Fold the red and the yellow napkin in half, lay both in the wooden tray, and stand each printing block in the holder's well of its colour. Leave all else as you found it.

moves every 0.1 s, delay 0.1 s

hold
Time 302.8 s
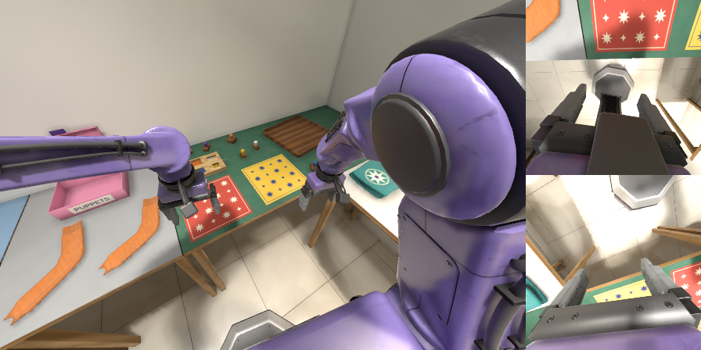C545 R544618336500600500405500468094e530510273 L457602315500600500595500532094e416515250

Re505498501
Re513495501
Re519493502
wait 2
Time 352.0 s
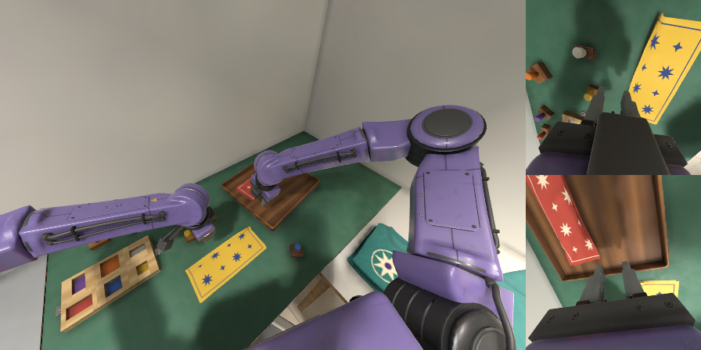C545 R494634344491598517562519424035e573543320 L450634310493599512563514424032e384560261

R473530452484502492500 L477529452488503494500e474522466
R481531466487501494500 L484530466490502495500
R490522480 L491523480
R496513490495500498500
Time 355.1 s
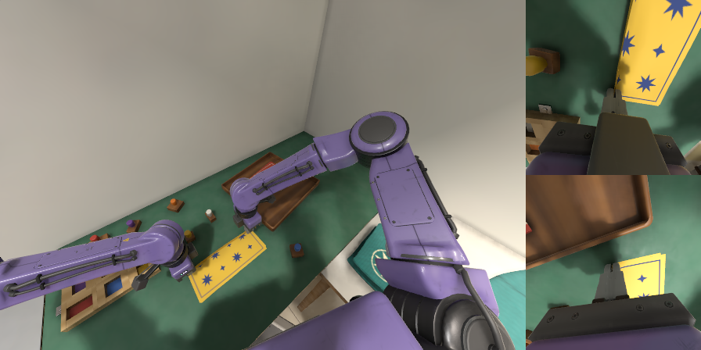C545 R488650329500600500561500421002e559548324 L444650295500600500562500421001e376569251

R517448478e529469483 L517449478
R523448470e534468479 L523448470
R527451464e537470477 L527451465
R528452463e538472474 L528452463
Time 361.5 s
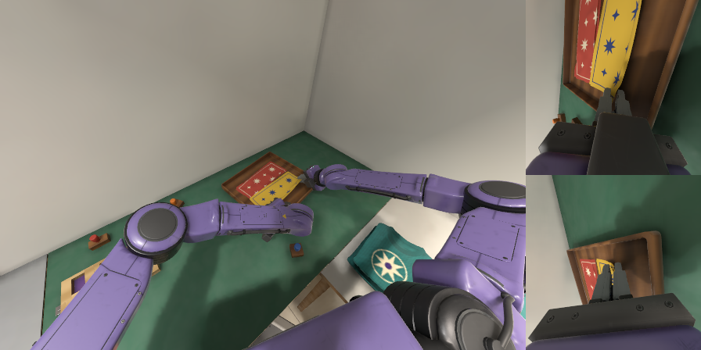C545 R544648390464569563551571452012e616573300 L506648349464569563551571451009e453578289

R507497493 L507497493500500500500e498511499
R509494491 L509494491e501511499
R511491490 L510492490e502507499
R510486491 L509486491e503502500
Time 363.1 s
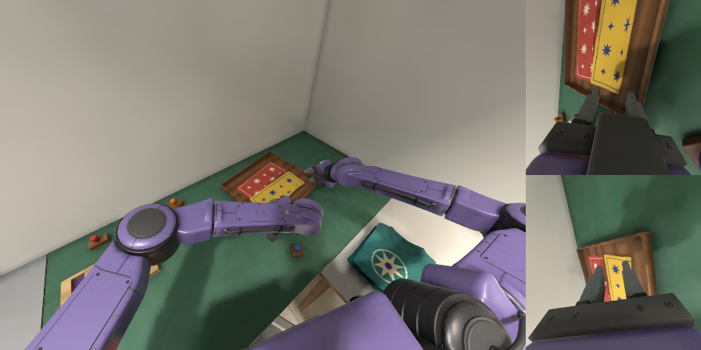C545 R550631384466571562549569447033e623576288 L512636344474577558554562442047e445576290

R511469473485519501500e504500491 L517488473484512485500e474506500
R512471471484521501505 L520495467484512484500e478510500
R513472470483522501500 L522499462484512484500e481513499
R512473469483522501504 L523503459484513484500e482518498
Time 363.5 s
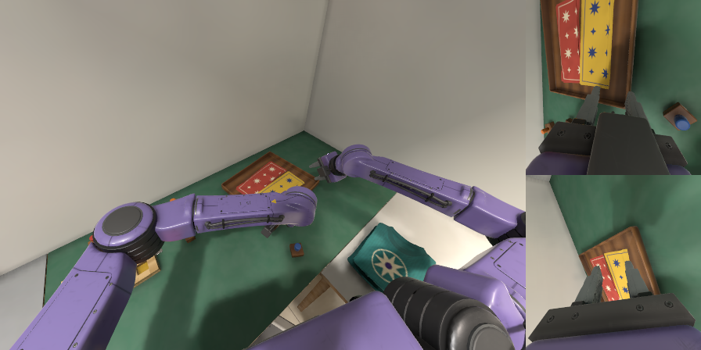C545 R553622376477579556536561429042e625577285 L517633336494588547554542427047e438578290

R512473469483521500500 L524505459484513484500e483520497
R511474470484521500500 L523507459484512484500e485524496
R510478474486518500500 L523509459484512484500e489524496
R507483480489514500500 L522509461485511485500e490525495
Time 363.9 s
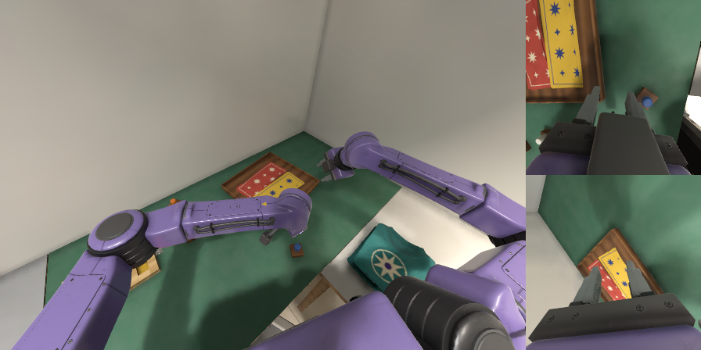C545 R557614367487588546518548414046e625576285 L524635324515594531548521415047e433585289

R505489487493509500500 L518509467487510487500e492523495
R503494493496505500503 L514507474490508490500e494520495
R501497497 L509505484493505494500
hold
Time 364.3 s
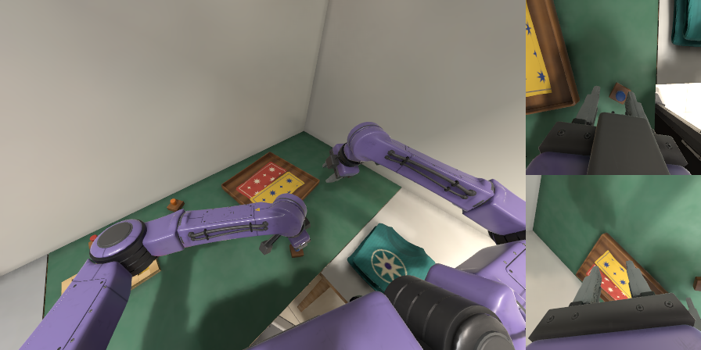C545 R559611363491591540509541409049e625575285 L529637314529594516541503409047e431591288

hold
hold
hold
hold
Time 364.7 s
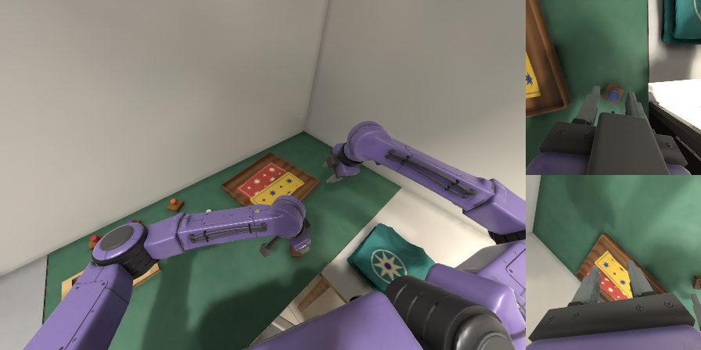C545 R559611363491591540509541409049e624575285 L530638312531594513540500408047e431592288

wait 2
L499509497500501500494
L498518495500501500488
L497526494e497514496
L498527496e497516495
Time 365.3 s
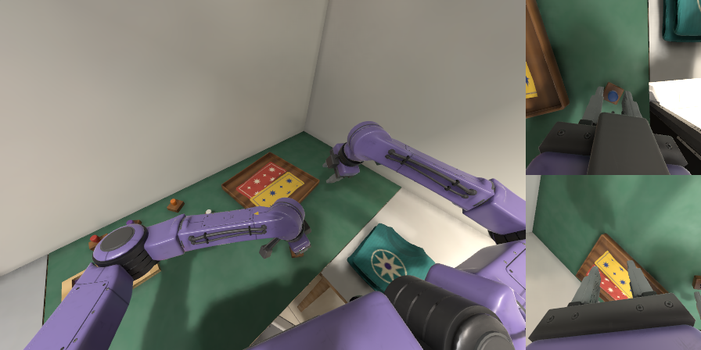C545 R559611363491591540509541409049e624575285 L530642311531594513539500408035e431594287

L499520498
hold
L500505500
L500502500501500500464
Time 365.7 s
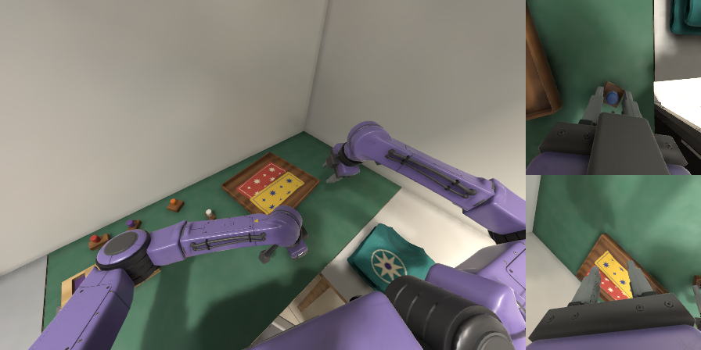C545 R559611363491591540509541409049e624575285 L530647311531594513539500408035e431597286

hold
hold
hold
L499498500
L499489500
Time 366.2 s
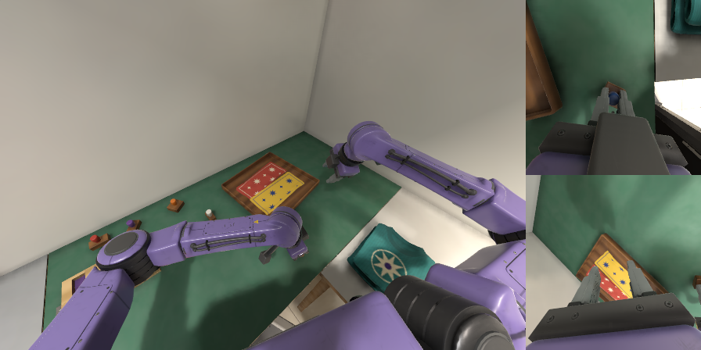C545 R559611363491591540509541409049e624575285 L530647311531594514539501408019e430597286

L497478500500499500500
L492461499500496500500e492478505
L483451498500494500500e484473504
L465456496499493500500e466477498
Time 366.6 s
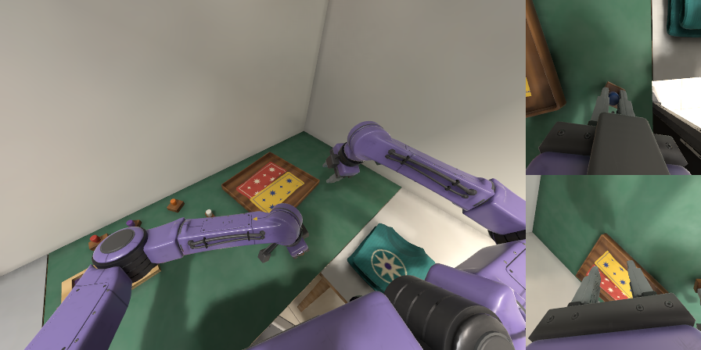C545 R559610363491591540509541409049e624575285 L528638311531594515542501409018e428592287

L446470495499493500500e450484490
L432485494499493500500e437492481
L424494493500493500500e432497473
L422498492500492500500e432499466
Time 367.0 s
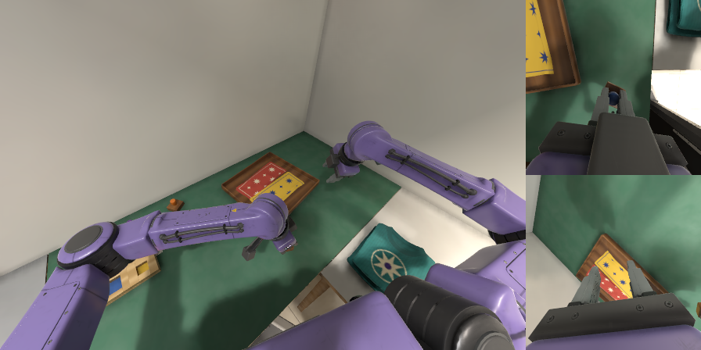C545 R559610363491591540509541409049e624575285 L514631310531594517547500412018e412588283

L422500492500492501500e433499460
L422500492499493501500e435500453
L421500492499493501500e438498447
L421501491499493500500e443498441
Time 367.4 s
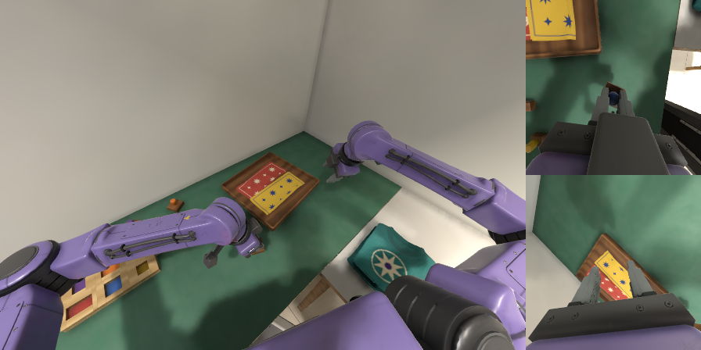C545 R559610363491591540509541409049e624575285 L488630307529594519555500416018e392588270

L421501490499493501500e446497436
L421501490500494501500e452496431
L422501489500494501500e458494427
L422501489500494500500e465491424
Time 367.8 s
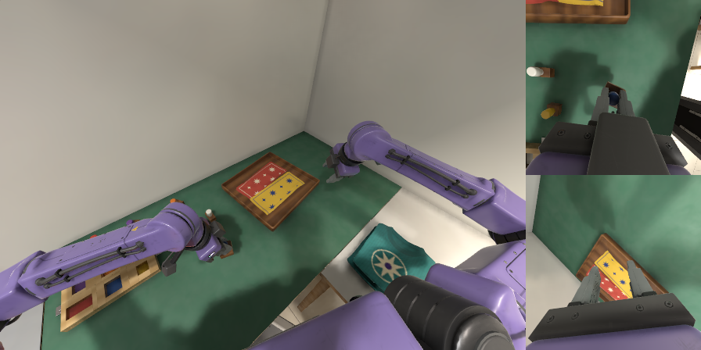C545 R559610363491591540509541409049e624575285 L464630304528594521560500420018e377587250

L422501487499493500500e471487422
L421501486499493500500e478485421
L422501485499492501500e484483422
L423500484500492501500
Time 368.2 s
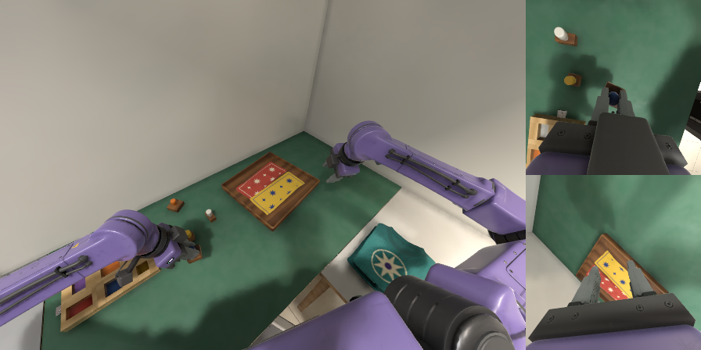C545 R559610363491591540509541409049e625575285 L441630301527594523566500425018e369583227

L423500482500491501500
L424500479500491501500
R500500500 L425500477500491500500
L426500475500492500500
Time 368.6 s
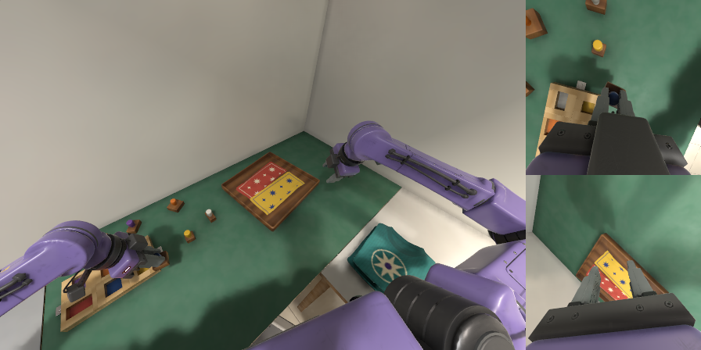C545 R559610363491591540509541409049e625575285 L418630295524594525572500431018e369576205

L427501475500492500500
L434509477500493500500
L443518481500493501500e512488470
L460526487500494501500
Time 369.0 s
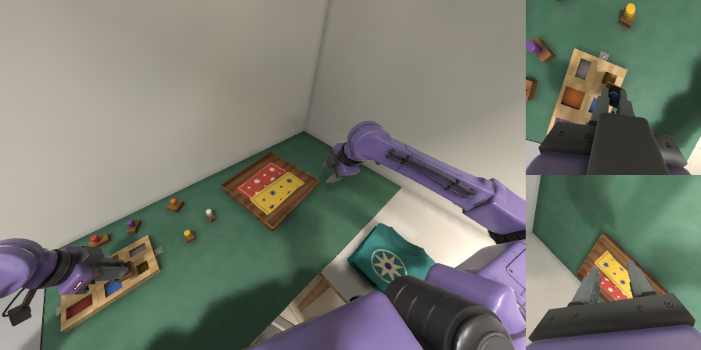C545 R559610363491591540509541409049e624575285 L397632288522594527577500437018e373572190

L476528492499495501500
L489522496
hold
hold
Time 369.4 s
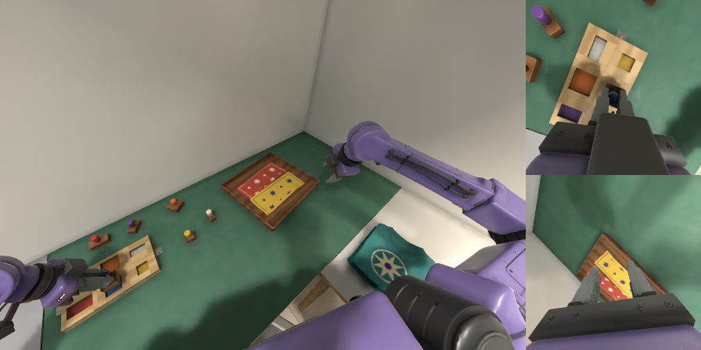C545 R559611363491591540509541409049e625575285 L391639286520594527580500440018e374571189

hold
hold
L500500500
L499501498
L498502496500499500500
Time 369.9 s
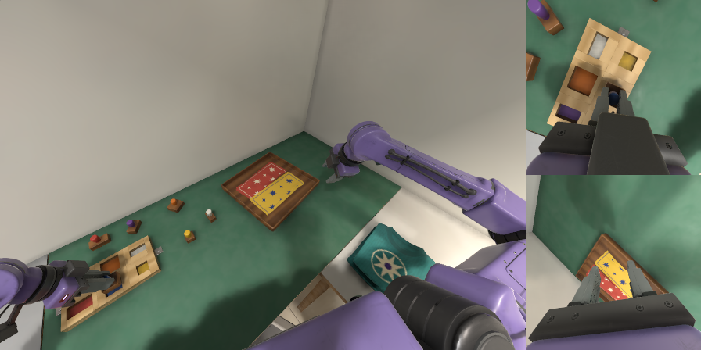C545 R559611363491591540509541409049e624575285 L391640286520594527580500440018e374571189

L498503495
hold
L499504498
L500505500
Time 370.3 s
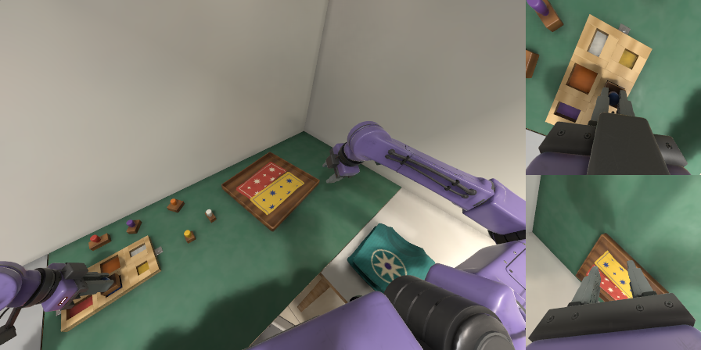C545 R559611363491591540509541409049e624575285 L391641285520594527581500441018e375571188

L500507500
L500507500
L500507500
L500507500
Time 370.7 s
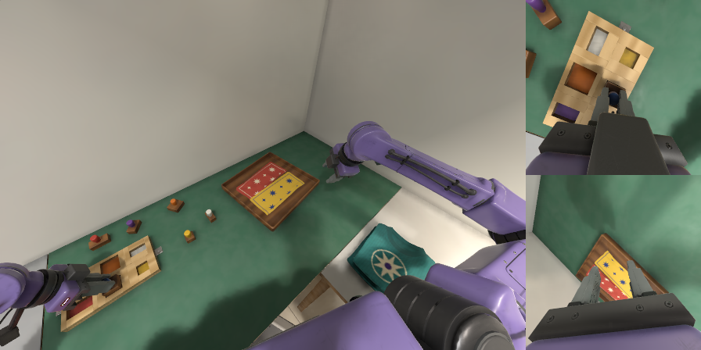C545 R559611363491591540509541409049e624575285 L391643285520594527581500441018e374571188

L500507500
L500506500
L500505500
hold
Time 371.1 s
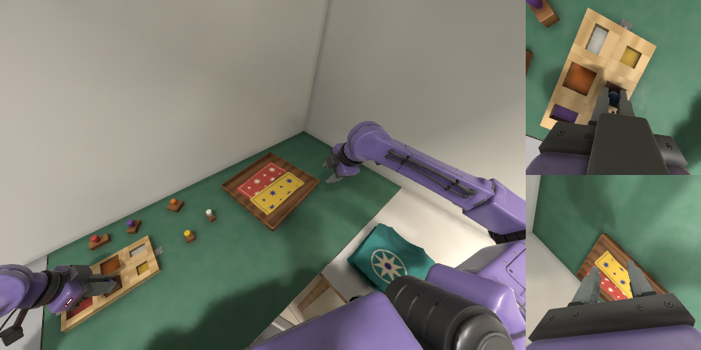C545 R559611363491591540509541409049e624575285 L391645285520594527581500441018e374571189

hold
hold
L500501500500500500519
hold
hold
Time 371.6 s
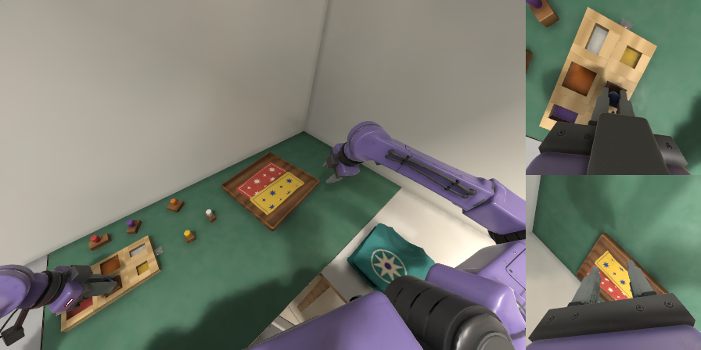C545 R559611363491591540509541409049e624575285 L391645285520594527581500441037e374572189

hold
L501497499500500500505
L500487499499500501500
L503476502497500502505
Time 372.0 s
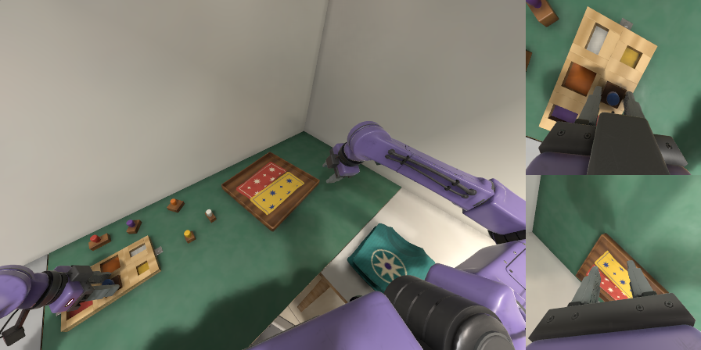C545 R559611363491591540509541409049e624575285 L391645285520594527581500441042e374571189

L513467512495500504500
L527466523492500506500
L541476536491500506500
L550488545491500507500
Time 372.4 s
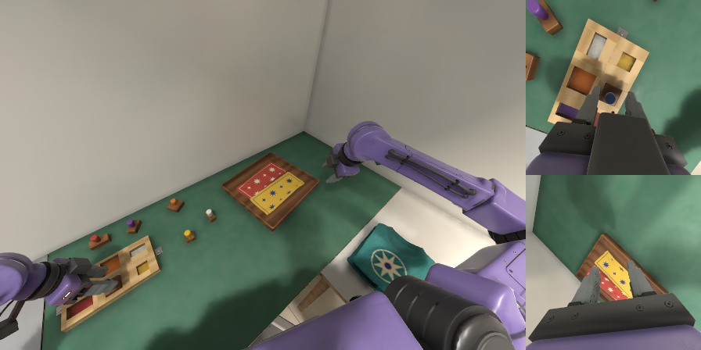C545 R559610363491591540509541409049e624575286 L395636288516596522581500441047e371574197

L555497549491501507500e488530589
L558501551492501507500
L559502551492501507500
L560503551492500506500
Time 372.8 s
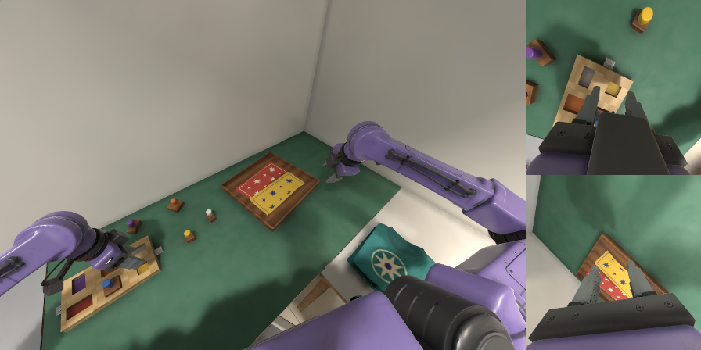C545 R559610363492591540509541409049e625575285 L411635302510599512580500440047e369582224

L559506551492500506500e527513594
L556509548492500506500e533510585
L548511540494500506500e534508570
L537511530495500505500e530506552
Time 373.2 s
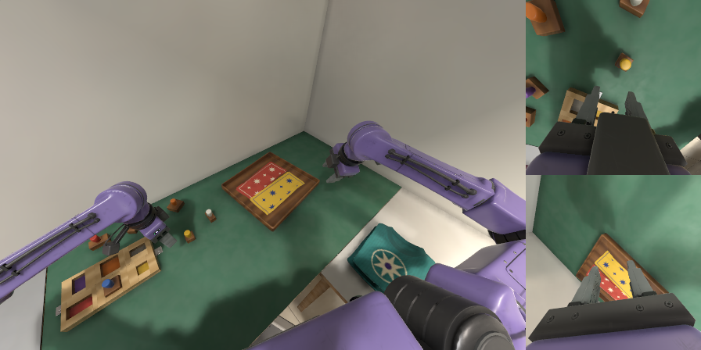C545 R559610363492591540509541409049e624575285 L428636318503600503580499440047e377586251

L523508519e520504531
Le510501515
hold
hold
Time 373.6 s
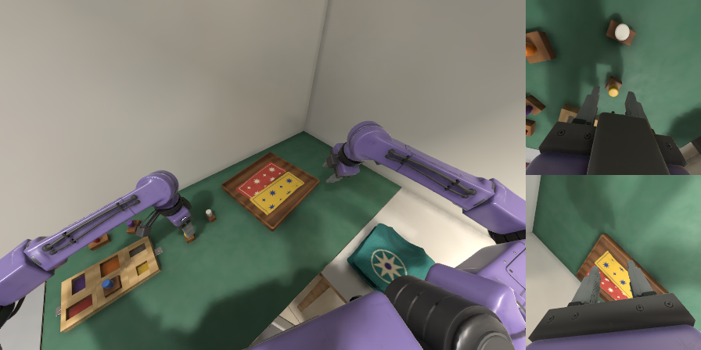C545 R559610363491591540509541409049e624575285 L436639324500600500580500440047e382586259

hold
L500501499500500500494
L499508497500501500500
L497517494500501499494
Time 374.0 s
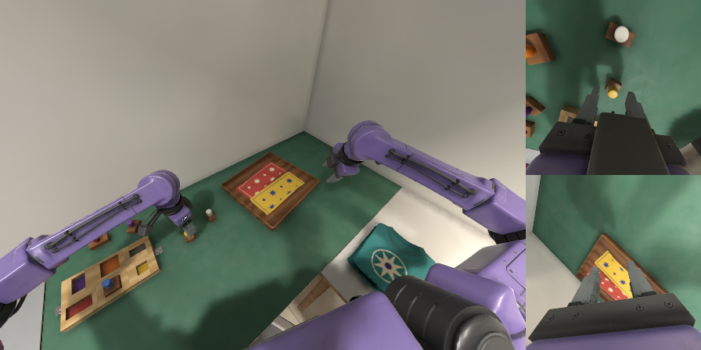C545 R559610363491591540509541409049e624575285 L436639324500600500580500440041e382586259

L497524494
L498526495e499515493
L499520497500500500500
hold
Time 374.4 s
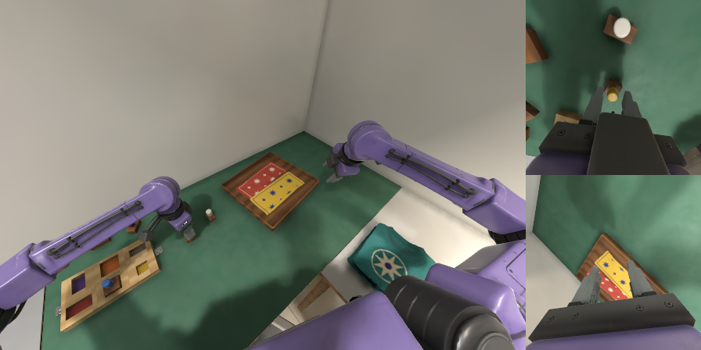C545 R559610363491591540509541409049e625575285 L435645323501600500580499439036e382590257

hold
L500501500500500500464
hold
hold
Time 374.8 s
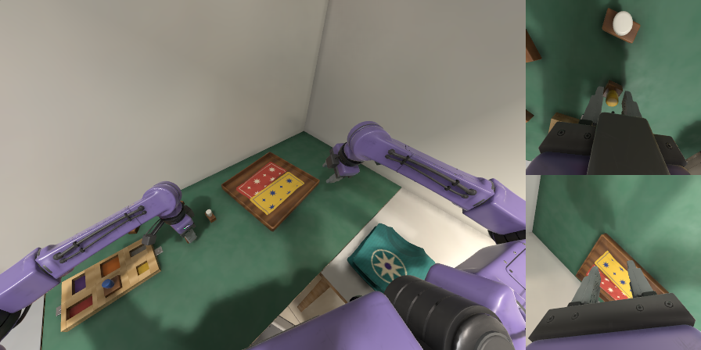C545 R559611363491591540509541409049e624575285 L435648322501600500580500440020e382591257

hold
L500498500
L499488500
L498475498
L492459493500499500500e491480493
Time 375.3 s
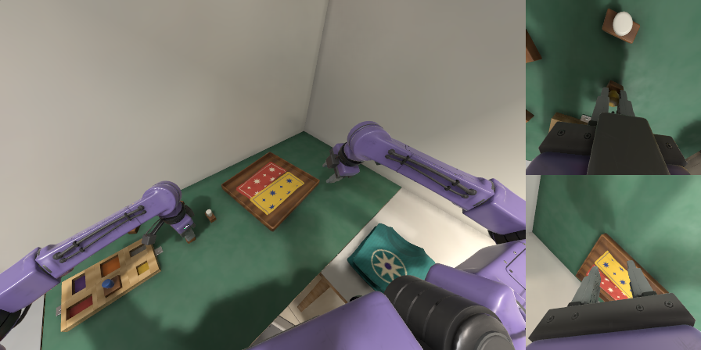C545 R559611363491591540509541409049e624575285 L435645322501600500580500440018e381589257

L484450485e486475485
L470457472500499500500e477478466
L456472460500499500500e473483450
L446487451499498500500e471489435
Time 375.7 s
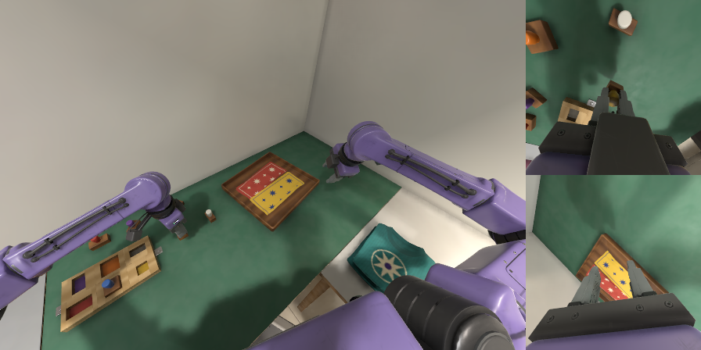C545 R558611363491591540509541409049e624575285 L430633318501600501580500440018e376583249

L443497447e475494428
L445507450
L452516455499499501500
L465525467
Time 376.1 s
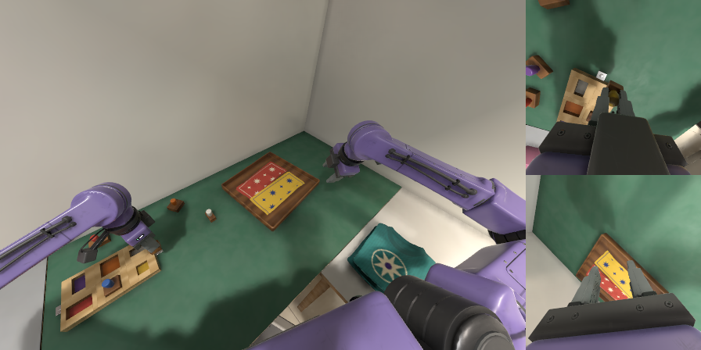C545 R559610363491591540509541409049e625575285 L413632303501600501581500442018e369581229

L478529479500499501500
L490524490
L496515496500499500500
hold
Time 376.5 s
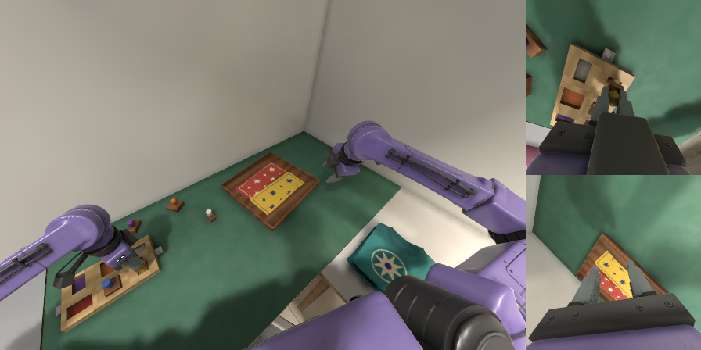C545 R559610363491591540509541409049e625575285 L406640296500600500582500442018e368581221

hold
hold
hold
L499501500
L499502501
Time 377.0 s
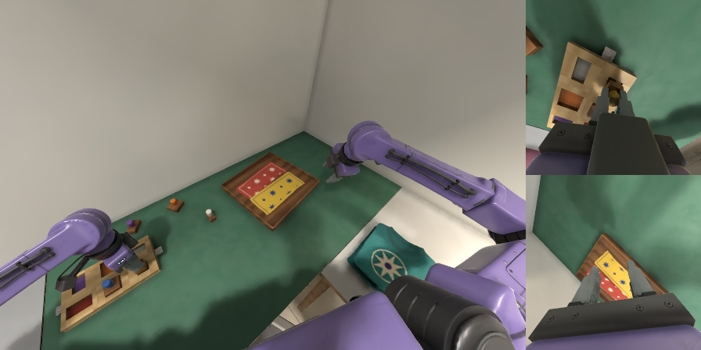C545 R559610363491591540509541409049e624575285 L406641296500600500582500443018e368582221

L499504501
L499506501
L499507500
L499508500
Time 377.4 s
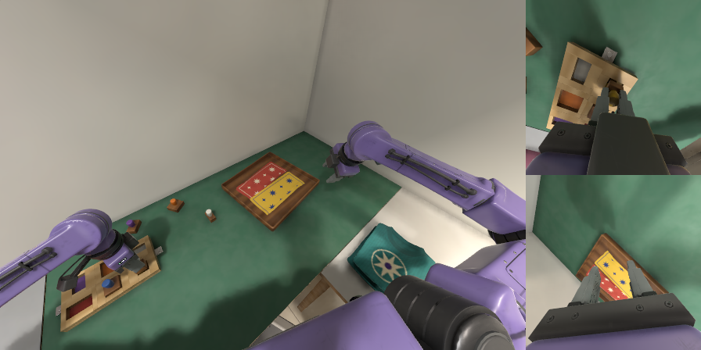C545 R559610363491591540509541409049e624575285 L406642296500600500582500443018e368582221

L500508500
L500508500
L500507500
L500506500
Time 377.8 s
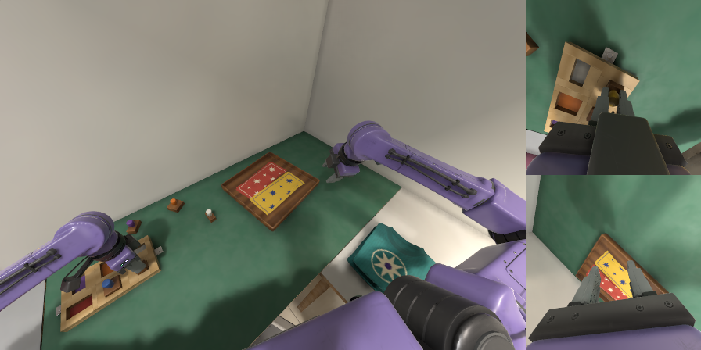C545 R559610363491591540509541409049e624575285 L406645296500600500582500443018e368582221

L500504500
hold
L500501500
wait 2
L500501500500499500519
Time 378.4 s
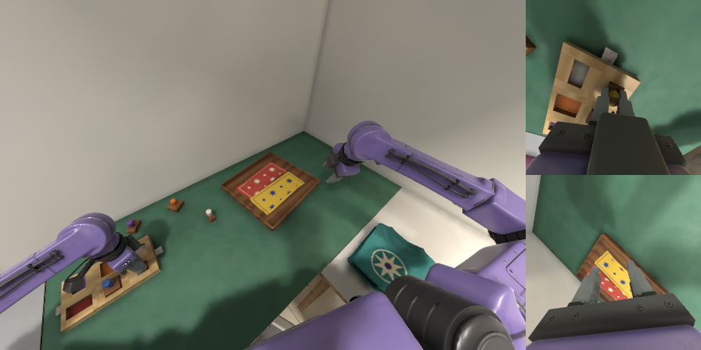C545 R559610363491591540509541409049e624575285 L406646296500600500582500443018e368583221

hold
hold
L500500500500500500500
L500494500500500500505
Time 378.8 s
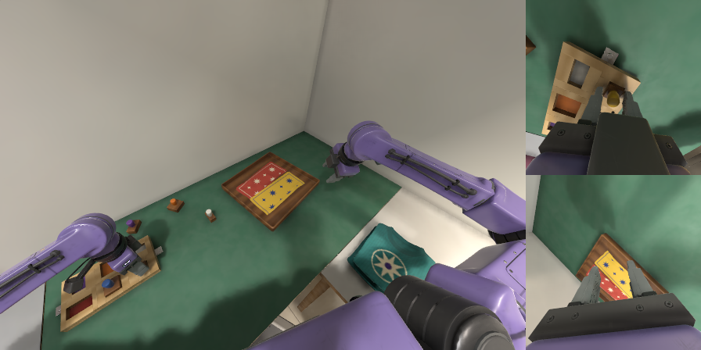C545 R559610363491591540509541409049e624575285 L406646296500600500582500443037e369583221

L500484500
L504473505500501500505
L513464513
L524466526e504500536
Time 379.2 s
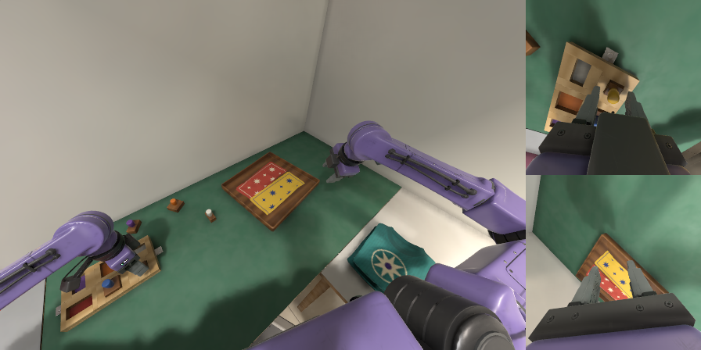C545 R559610363491591540509541409049e625575285 L406641297500600500582500443047e368581222

L535477538500501500500e509506552
L543489547
L547497552500501500500
L549500554
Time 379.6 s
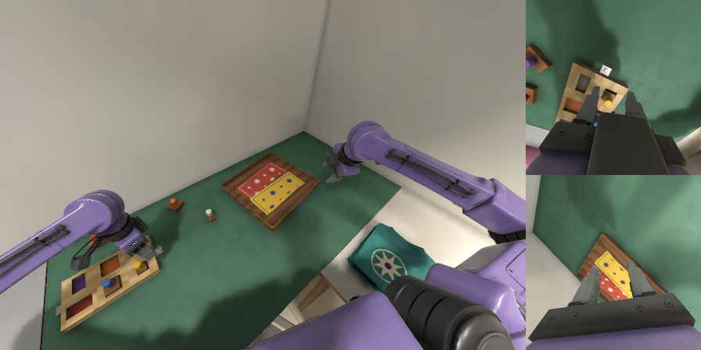C545 R559610363492591540509541409049e624575285 L416634308500600500582500442047e372583239

L550502554500501500500e532505567
L550502554e537505564
L550503554501501500500e542506561
L549505554501501500500e545505556
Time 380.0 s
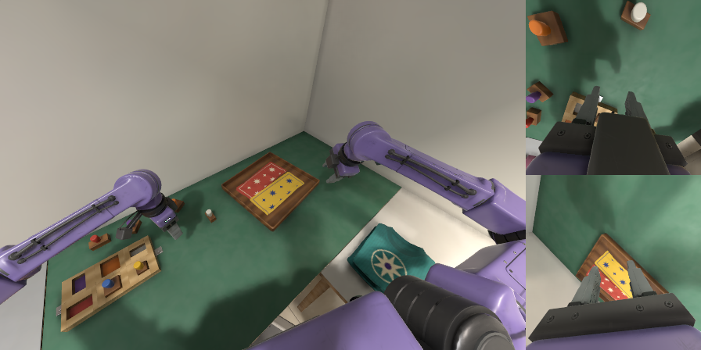C545 R559611363492591540509541409049e624575285 L431635324500600499581499442047e382584259

L548509553501501500500e548506551
L543511547501501500500e546506543
L535512538501501500500e540507533
L524510526
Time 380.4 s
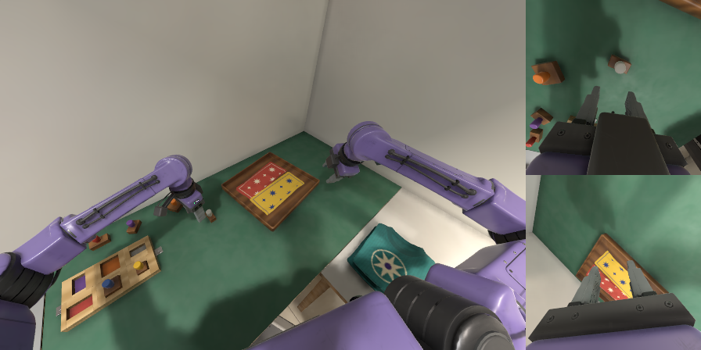C545 R558611363492591540509541409049e624575285 L446637341500600499580499441047e396586274

L513506515
L506503507
hold
hold
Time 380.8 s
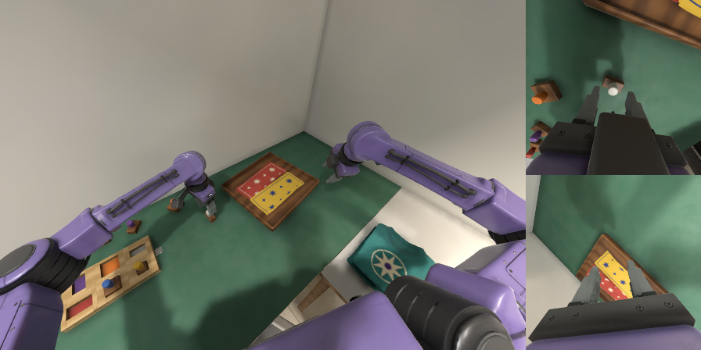C545 R559611363491591540509541409049e624575285 L449639345500600500580500440047e400587277

hold
L499509498500501500494
L498518497500501500488
L498526496
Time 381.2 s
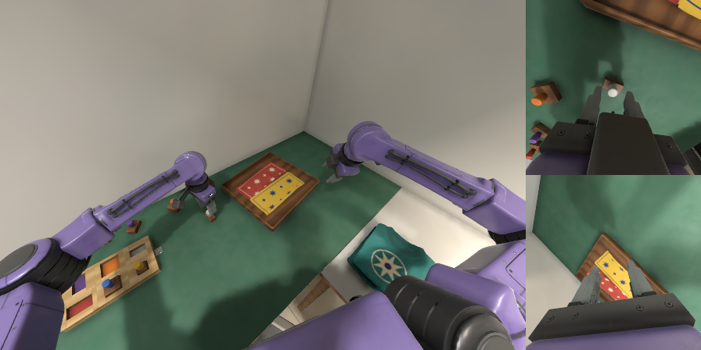C545 R558611363491591540509541409049e624575285 L449641344500600500580500440035e400587276

L499527498e500515496
L500520499
hold
L500504500
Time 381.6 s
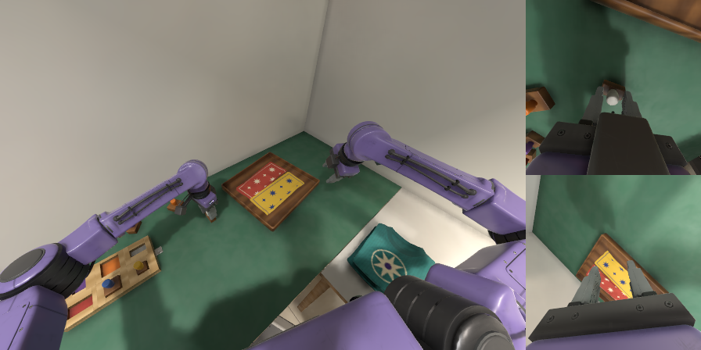C545 R559611363491591540509541409049e624575285 L449647344500600500580500440035e400591276

L500501499500500500464
hold
hold
hold
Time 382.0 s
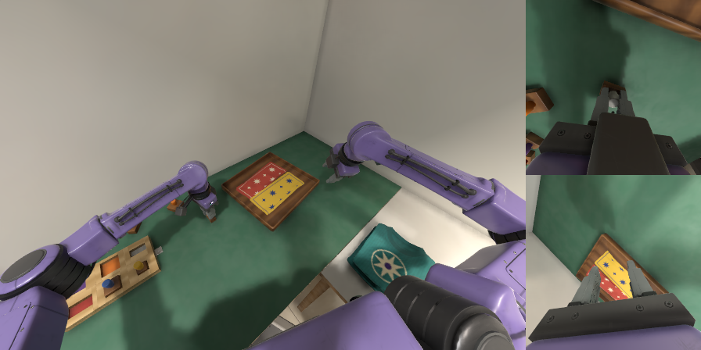C545 R559611363491591540509541409049e624575285 L449648344500600500580500440019e400591276

L500499500
L499491500500498500500
L499481500501494500500
L497468499501488500500e494483500
L495461497500482500500e492477499
